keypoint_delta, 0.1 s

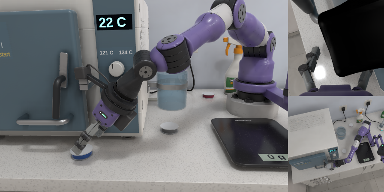R -123 220 416, -59 78 22, 34 0 94, 66. Camera 259, -1 29 96, 100 3 0

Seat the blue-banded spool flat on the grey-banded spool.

R490514504500500500500500500
